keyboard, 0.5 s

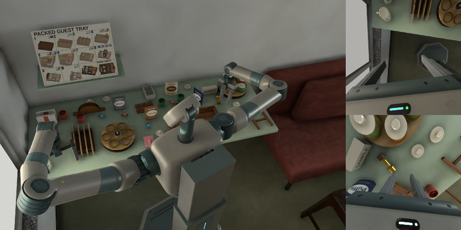R 407 1486 1446, 0 99 -10, 71 -7 -71, 48. L -481 1267 786, 0 100 0, 84 0 54, 128. Base. Camera 1558, 3 75 66, 100 -4 0

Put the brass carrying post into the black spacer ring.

R> a6 w14 k8 e42 l9 z3
